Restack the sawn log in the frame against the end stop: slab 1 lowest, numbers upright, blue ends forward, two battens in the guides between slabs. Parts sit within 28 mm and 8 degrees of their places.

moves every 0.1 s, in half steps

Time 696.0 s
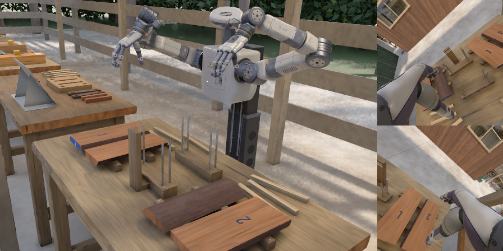C521 R441570622500600500419500441096t515488623i521606624m504606625r487607622l472604602e449554713 L540566572500600500581500559096t515512623i521394624m504394625r487393622l472396602e635549599

hold
R500494500 L500494500
R500480500e500482500 L500480500e500480500
R500462500e500462500 L500462500e500462500
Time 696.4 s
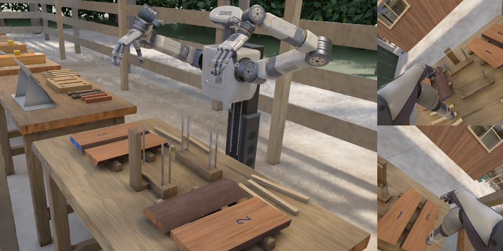C521 R441567622500600500419500441096t515488623i521606624m504606625r487607622l472604602e450553713 L540563572500600500581500559096t515512623i521394624m504394625r487393622l472396602e635548599

R500450500e500450500 L500450500e500452500
R500448502e502450500 L502450502e500452502
R500452500e500454500 L500454500e500454502
R500466500e498462502 L500466500e502462498
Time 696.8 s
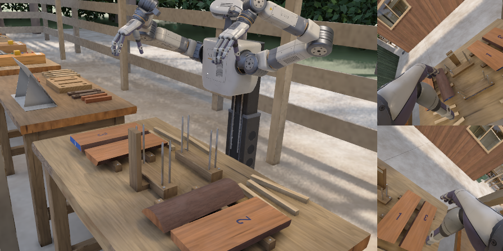C521 R441557622500600500419500441096t515488623i521606624m504606625r487607622l472604602e450543713 L540553572500600500581500559096t515512623i521394624m504394625r487393622l472396602e635538599

Le501480496
L500496500
hold
hold
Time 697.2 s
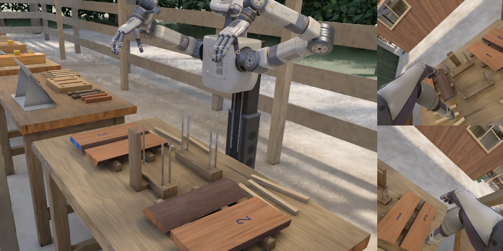C521 R441557622500600500419500441096t515488623i521606624m504606625r487607622l472604602e449540713 L540552572500600500581500559096t515512623i521394624m504394625r487393622l472396602e635535599

hold
hold
R500502500500504500500t500511501i500489501m500488500r500488500l500491504 L488498488493502507500t500489501i500511501m500512500r500512500l500509505
R500508500498508498500 L472496471485502516500
R498514498496512497500i500488500m500488500r500489500 L455492454477504529500t500487501i500513501m500512500r500511500l501509504
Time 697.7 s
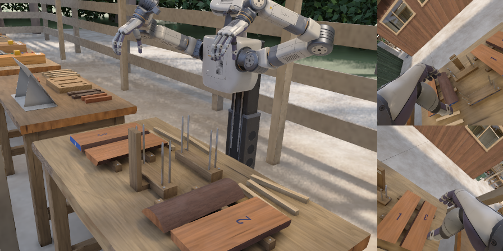C521 R441557622501600499417500444083t515498624i521595625m504596625r488596622l472596606e449540713 L536551568493600494581509558082t515502624i521405625m504404625r488404622l472403606e635536598

R496520497496514497500t500505500i500496500m500495500l500496502 L445486440467506539500t500488500i500511500m500512500r500512500l501509503
R496524497497518495500t500505501m500499500r500497500 L440472425455508549500t500488500i500511500m500512500r500512500l500508502
R498526498495522495500t500515501i500494501m500496500 L441458417444510555500t500488500i500510500m500512500r500512500l500510502
R500526498495524495500t500505500i500497500m500499500 L453448421435510558500t500497500i500500499m500501500r500505500l500506501
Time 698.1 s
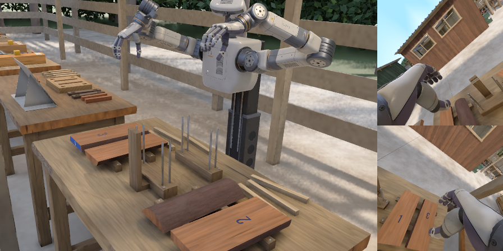C521 R441562621503600496411501455068t515508625i521589626m504591625r488592622l472594607e449542712 L523544552460584465573553543055t515488625i521418626m504418625r488418622l472415609e635548593

R498528500495524495500t500509500i500495500m500497500 L467442432430510555500t501486499i500506500m500503500r500505500l500506500
R498530500495526493500t500493499i500503499m500501500l501499500 L481438446425512550500t500497500m500504500l500504500
R498530500495526493500 L490442462420512541500t500501500i500502500m500502500
R498530498495526493500l501499501 L493454481415510534500t500489498i500508499m500506499e476614486
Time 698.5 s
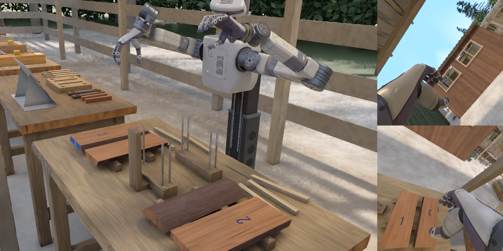C521 R441568621507599491404504472072t515504624i521591625m504591625r488592622l473592608e448545711 L518530541434540436552585499049t515485624i521421625m504420625r488421622l473419609e633571587

R498528498495524495500i500501500l500499501 L492468499412508526500t500501500i500501500m500501500
R496528499495524495500 L486486520410508517500m500501500
R498528500495524495500l500501500e501506496 L478498537409508511500
R498528500495526495500e503496496 L463516551410510505500
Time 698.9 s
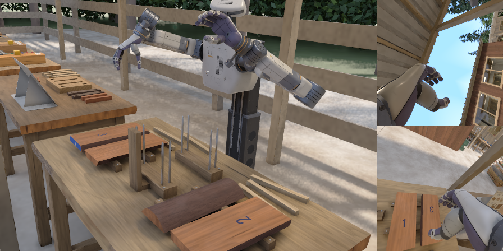C521 R440574621508599486401507489074t515502624i521591625m504591625r488592622l473592608e448547710 L515526545428489431541573445047t515484624i521423626m504422625r488421622l473420609e628588586

R498528498495526495500e503498496 L451532563411510499500
R496528497493526493500 L439548573412512493500
R496530497493524493500 L429558581412514491500
R496528499495524495500 L425564581417514488500
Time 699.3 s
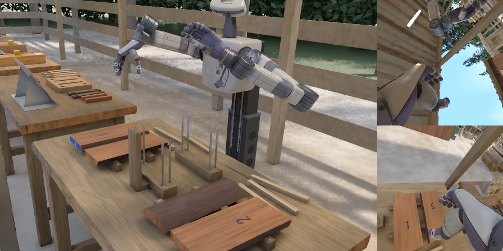C521 R440580620509598480401511506074t515502624i521591625m504591625r488592622l473592608e448548709 L502534561422455456537525410047t515484624i521423626m504422625r488421622l473420609e621593584

R496530499495526495500e503504492 L423570582421516487500
R498530498495526493500e505496495 L425574581425516485500
R498528498495524493500e505498493 L428578577427518486500
R498528498495524495500 L433580574428518484500
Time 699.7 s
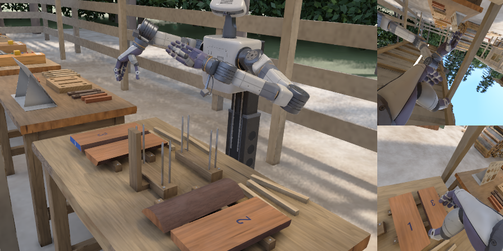C521 R439586619509596475404515523074t515502624i521591625m504591625r488592622l473592608e449549707 L487549579415448491526473407047t515484624i521423626m504422625r488421622l473420609e611593580

R496528497495526495500 L433584570428520482500
R497528495495526495500 L436588568424522481500
R497530495495524493500 L439592561424524479500
R497530495495524495500 L444594553420524478500
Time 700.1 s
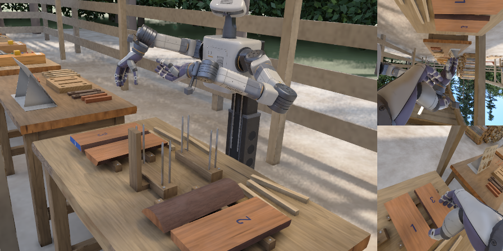C521 R439592618508595470410520539074t515502624i521591625m504591625r488592622l473592608e450552705 L474568594411465530506426433047t515484624i521423626m504422625r488421622l473420609e597591577

R497528495495526495500 L450596544419526476500
R497528495495526495500 L459592527419526474500
R495528493493526493500 L467586515418528472500
R495528493493524493500 L476576496418526470500
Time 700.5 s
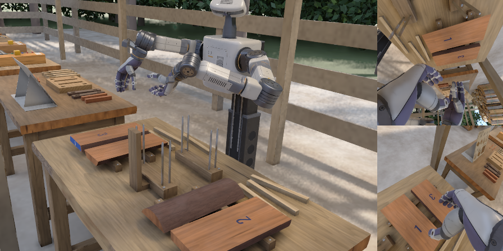C521 R438597617506593465420526554074t515502624i521591625m504591625r488592622l473592608e450556703 L466588600417506556483403484047t515484624i521423626m504422625r488421622l473420609e582586575

R495528493495524495500 L483568481418524468500
R495524493495522495500 L492552462419522466500
R495522493495520495500 L500536449423520465500
R497518495496518497500 L508520442429516466500
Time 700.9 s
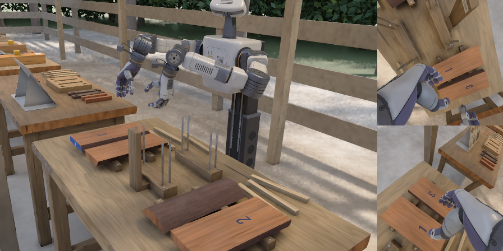C521 R436602615504592460430531564074t515502624i521591625m504591625r488592622l473592608e451559700 L466600592433554551463417541047t515484624i521423626m504422625r488421622l473420609e569577575

R497516495496516497500 L509512445438512469500
R499512496498512498500 L507504457453508476500e472460507
R498510498498508498500 L507502469468506482500
L503500484
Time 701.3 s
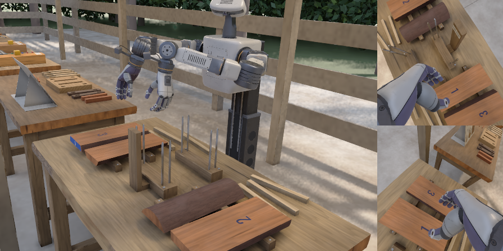C521 R436605615502591459436532569074t515502624i521591625m504591625r488592622l473592608e452561699 L468602583446577535455439565047t515484624i521423626m504422625r488421622l473420609e563569577

L501502494494500497500
L500500500
hold
hold
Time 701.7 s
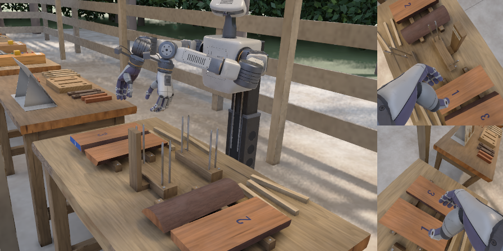C521 R436605615502591459436533569074t515502624i521591625m504591625r488592622l473592608e452561699 L468602583446577534455440566047t515484624i521423626m504422625r488421622l473420609e562568577

R499520492 L492520501
R497544483 L484544501
R494572473 L473572502
R492588466 L465586500
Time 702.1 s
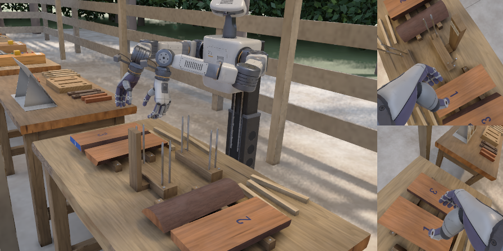C521 R435615611502591459436533569074t515502624i521591625m504591625r488592622l473592608e454565696 L464612583446577534455440566047t515484624i521423626m504422625r488421622l473420609e560572578

R492598462 L461596502
R492596462 L461596502
R494594466 L465596504
R493590470 L471590503
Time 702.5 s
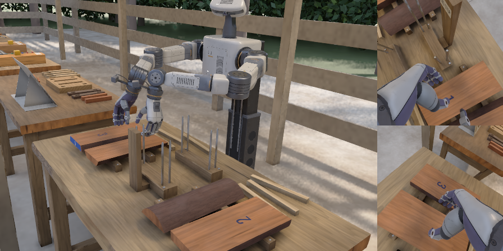C521 R434634604502591459436533569074t515502624i521591625m504591625r488592622l473592608e461575688 L457632583446577534455440566047t515484624i521423626m504422625r488421622l473420609e554580580

R495574481 L482572501
R498552489 L490550500
R500526498 L496526501
R500508500
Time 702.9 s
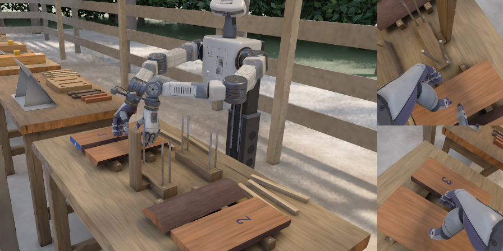C521 R433644602502591459435532569074t515502624i521591625m504591625r488592622l473592608e466581684 L455641584446577534455440566047t515484624i521423626m504422625r488421622l473420609e552585582

hold
hold
hold
R502520498500502500500
R502540498
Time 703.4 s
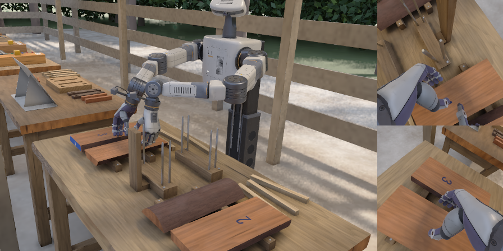C521 R433645602502591459436532569074t515502624i521591625m504592625r488592622l473592608e467582684 L455641584446577534455440566047t515484624i521423626m504422625r488421622l473420609e552585582

R502552498
R500548502
R492534511
R482514521 L498502500
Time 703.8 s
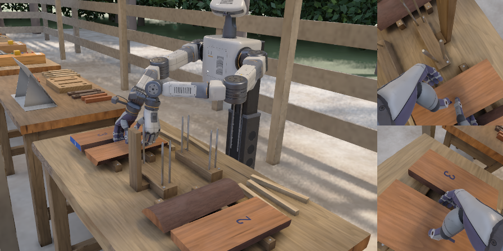C521 R433654602502591459436532570074t515502624i521591625m504591625r488592622l473592608e469587683 L455641584446577534455440566047t515484624i521423626m504422625r488421622l473420609e552585582

R477502531 L484506497495502495500
R474502534 L468512495489502492500
R475502528 L459516493486500489500
R481502517500502498500t500507500i500493500m499496500r500495500l500495501 L460522495486500489500
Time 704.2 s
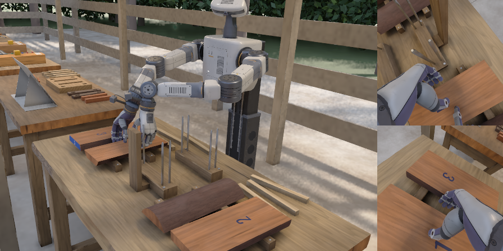C521 R430654606501591459436532570071t515502624i521591625m504586626r488590622l473592608e463586688 L450643582450581530453446569047t515484624i521423626m504422625r488421622l473420609e545585586

R490502500493500491500t500513500i500487500m500495500r500489500l500488501 L472534497489500492500
R496502489487500484500t500503500i500498500m500500499r500493500l499492501 L488544498t500503500i500497500m500498500r500498500l500497500
R503506480480498476500t500509500i500496500m500497499r500496500 L498552502502500500500
R506508479476498476500t501512499i500495500m500494499r500497500l499498499 L500550502507500505500t500499500i500501500m500501500r500501500l500501500
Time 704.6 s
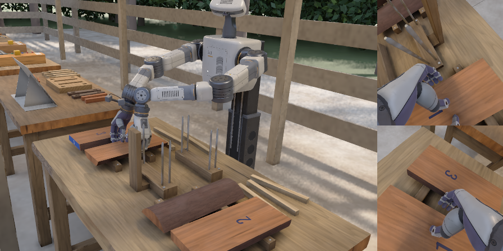C521 R429654605510587452440544567058t515510624i521584625m504582625r488581622l472582610e461587690 L447651582453584527451450572051t515486624i521421626m504420625r488420622l472417609e539588590

R507516485473500477500t501519498i500490499m500492499 L495540507514500513500i500502500
R506520491473500479500t501518497i500489499m500492499 L492528511521500518500
R505514495477500480500t499495501i500499500m500501501 L492516509523500518500
R503506494480500484500t499489502i500503501 L495506505520500516500
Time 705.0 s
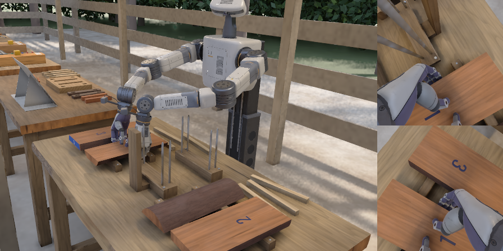C521 R431657602523575438448563557031t516527623i521573625m504574624r488578622l472580609e457591696 L445657584445575537457437564047t515484624i521422626m504422625r488422622l472420609e543593589

R503504494488500490500t499486502 L498502502512500510500
Rt500495500
L500500502
Rt500508500i500494500m500494500r500494500l500493500 Lt500495500i500506500m500506500r500506500l500505500
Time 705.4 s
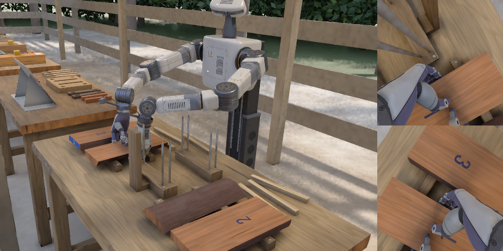C521 R432657601526570434451569553047t515515624i521577626m504577625r488578622l472580609e456593698 L445657584441570541460431561047t515484624i521422626m504422625r488422622l472420609e545594588

Rt500513500i500488500m500488500r500487500l500487500 Lt500489500i500512500m500512500r500512500l500511500
Rt500512500i500487500m500488500r500487500l501487500 Lt500489500i500513500m500512500r500512500l500511500
Rt500511500i500499500m500491500r500488499 Lt500489500i500499500m500499500r500512500l500511500
R502498498t500503499i500497499m500500499r500498499l500498500 L497496504t500499499i500504499m500502499r500501499l500505500
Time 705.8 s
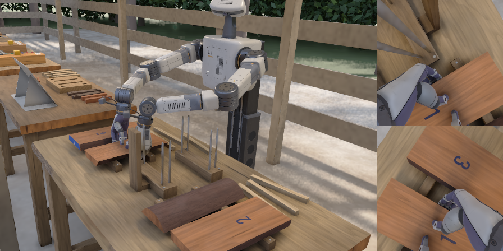C521 R431657601526570434451568554030t515524625i521570626m504568626r487567623l473567609e455593698 L445658584442571540459432561031t516476625i521429626m504430626r487432622l472432609e545594588

Rt501511497i500494498m500499498r500497499 Lt500491497i500508498m500504498r500503499
Rt502518494i500489497m500496497r500496498 Lt501484495i500514497m500507498r501506498
Rt502518494i499489497l500499500 Lt501482495i499514496r501504499l501502499
Rt501519495i499487497m500493498 Lm500507498r500504499
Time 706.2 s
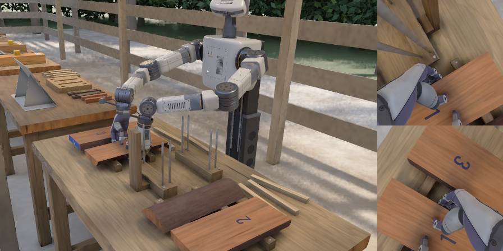C521 R431657601526570433451569553028t516527624i521570626m504569625r487568622l472567609e455593698 L445657584442570541460432561029t516474624i521430626m504430625r488432622l473433609e545594588

Rl500498500 Li499514496r500505499
Ll500501500
Ri500487497r501496499
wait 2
R508478512 L501476520
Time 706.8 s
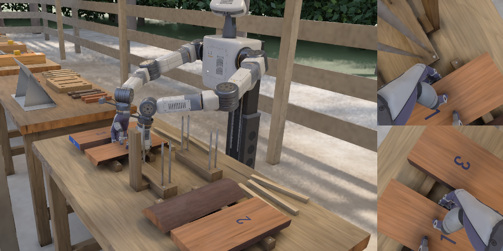C521 R431657601526570433451569553027t515527624i521569626m504569625r487568622l472567609e455593699 L445657584441570541460431561028t516474624i521430626m504431625r487432622l472433609e545595588

R511454528 L504452535
R516422547e451476561 L507420554
R521404558 L511402565500502500500
R523392565500502500500t499516495m501493498l501497499 L514390571
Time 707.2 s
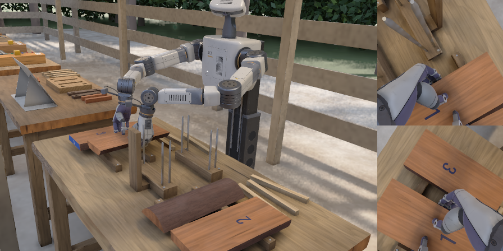C521 R433645610526570433451569554026t516528624i521570626m504569626r487568622l472567609e446589710 L447646592442570541460431561028t516473624i521430626m504431625r487432622l472433609e548590585

R526394563 L515390569500504500500t500484496i500514497r501506498
R524396563502502500500 L515394569
R524396563502502500500 L515394569
R524396561r500495498l500499500 L515394569500504500500
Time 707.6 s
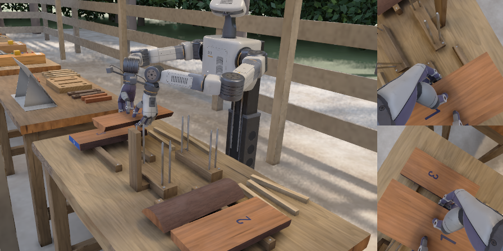C521 R437625623524570433452569555026t516528624i521570626m504569626r487568622l472566609e439580724 L450625605442570542461431561027t516472624i521430626m504431626r488432622l472433609e548581583

R524400559500502500500 L515398567
R520418548 L513416555
R517442533 L509440542
R511468516 L502466523
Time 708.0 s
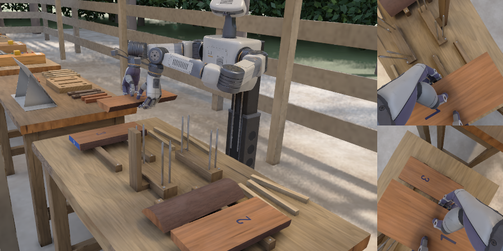C521 R440609634523570432453569555026t516528624i521570626m504569626r487568622l472567609e436573732 L453609615443570543462431562027t516472624i521430626m504431626r488432622l472433609e547574583

R506486503502500500500 L498484510500502500500
hold
Lt499485495m501507498l499502500
hold
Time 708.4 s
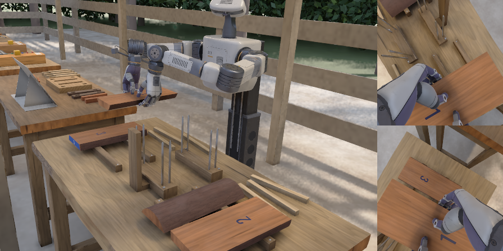C521 R440608634523570432453569555026t516528624i521570626m504569626r487568622l472567609e436573733 L453608616443570543462431562027t516472624i521430626m504431626r488432622l472433609e546574584

B500503500
Rt498515495i500486496m500492497r501496499 B500510500
R507496495 Lt498485496l501503500 B500521500
B500533500
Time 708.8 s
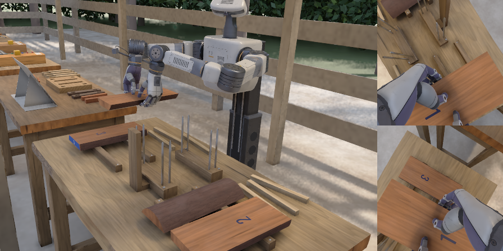C521 R441608632523570432453569555026t515528624i521569626m504569626r488568622l472567609e439573730 L455608614443570543462431562027t516472623i521430626m504431626r488432622l472434609e549574580

B500544500
B500551499
B500558499
B500563499
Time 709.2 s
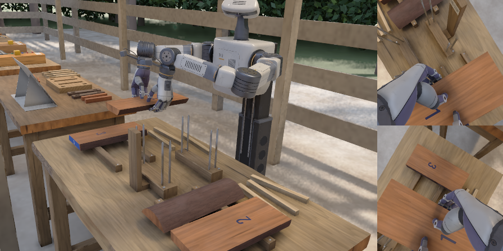C521 R455608614523570432453569555026t515528624i522569626m504569626r488569622l472567609e451573713 L468608596443570543462431562027t516472624i521430626m504431626r488432622l472434610e561574563

B499566500
B499568500
B500567499
B500563499
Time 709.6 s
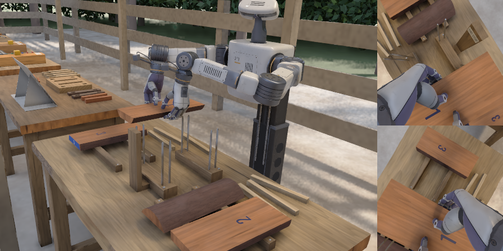C521 R472608591523570432453569555026t515528624i522569626m504569626r488569622l472567609e469573690 L485608573443570544463431562027t516472624i521430626m504431626r488432622l472434610e578574540

B500558500
B500552500
B499544499
B499533499
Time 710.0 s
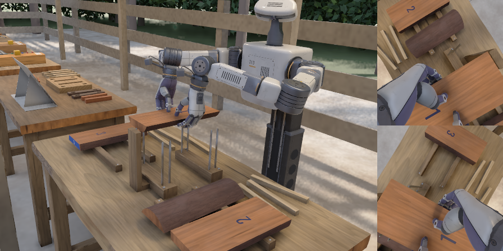C521 R485608572523570432453569556026t515528624i522569626m504569626r488569622l472567609e482573672 L499608554443570544463431562027t516472624i521430626m504431626r488432622l472434610e592574522

B500523500
Rt497515496l501498500 B500511500
hold
hold
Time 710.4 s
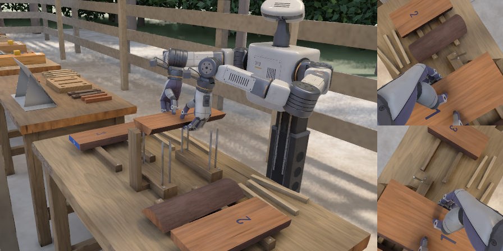C521 R489608567523570432453569556026t515528624i522569626m504569626r488569622l473567609e486573667 L503608549443570544463431562027t516472624i521430626m504431626r488432622l472434610e595574517

Lt498486496l502503499
hold
L502494502
Ll501502500
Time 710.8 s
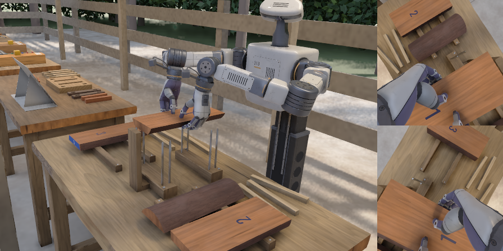C521 R489608568523570432454569556026t515528624i522569626m504569626r488569622l473567609e486573667 L502608550443570544463431562027t516472624i521430626m504431626r488432622l473434609e595574517

hold
hold
R499512494502498500500 L489512502
R492532486504498501500 L484532497502500500500
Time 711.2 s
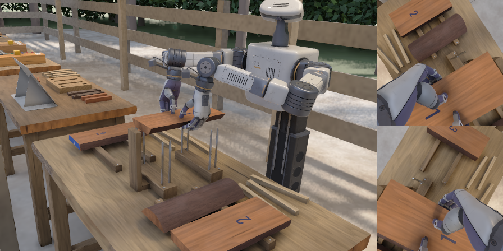C521 R488609568523570432453569556026t515528624i522569626m504569626r488569622l473567609e486573667 L502609550443570544463431562027t516472624i521430626m504431626r488432622l473434610e595574517

R492562486504500501500 L485564495
R498584489 L490584500
R505604497 L495602505
R506608499 L497606508
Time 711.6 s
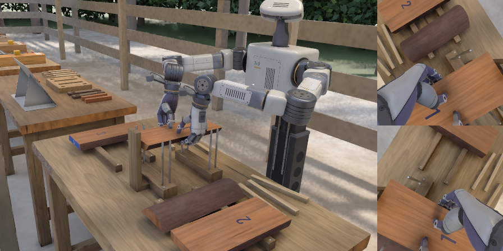C521 R486625567523571433454568557026t515528624i522569626m504569626r488569622l473567609e487580666 L500626548443569544462430561027t516472624i521430626m504431626r488432622l473434610e595582517

R507612497 L497610508
R507610497 L497608506
R505590495 L497588504
R505566495 L497564504
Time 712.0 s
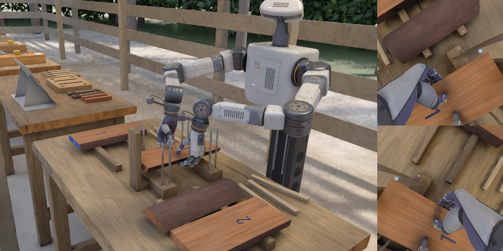C521 R486647567523571433454568557026t515528624i522569626m504569626r488569622l473567609e488591667 L500647548443569545463430561027t515472624i521430626m504431626r488432622l473433610e596592519

R503544496 L495542503
R502530498 L496528501
R500514498 L496514501
R503504496
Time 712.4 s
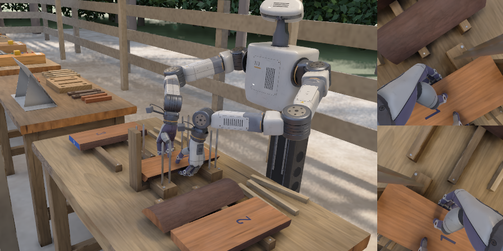C521 R486654567523571433454568557025t514529624i522568626m504568625r488568622l473567609e489594666 L499655548443569544463430561027t515472624i521431626m504431626r488432622l473434610e596596520

Rt499514496i499488497l500498499
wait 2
R502498500t500507499i500494499m500496499r500498499l500499500 L500494502t500493499i500507499m500503499r500503499l500501500
R499496504t500501500i501500500m500501500r500501500l500500501 L502494498t501500500i500501500m500501500r500501500l500501500
R494496511t500498500i500503500m500503500r500503500l500503500 L505494493t500502500i500498500m500498500r500498500l500498500
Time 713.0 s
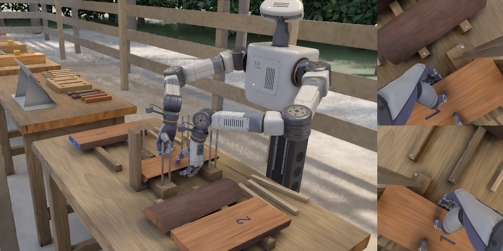C521 R485654567523571433454568557025t514528624i522568626m504568625r488568621l473566609e489594666 L500655548443569545463430561027t515473624i521430626m504431626r487432622l473434610e597596520

R489492518t500495500i500505500m500505500r500505500l500505500 L511492486t500504500i500496500m500495500r500495500l500496500
R484476524t500490500i500508500m500507500r500508500l500512500 L518484475t499508500i500492499m500492499r500490500l501488500
R482454525502498500500t501499501i499499500m500499500r500498500l500502500 L528474464498502498500t500502500i500503499m500501499r500501499l500497499
R490428521503492505500t502507499i499494499 L540464458494510499500t500494500i500508499m500505500
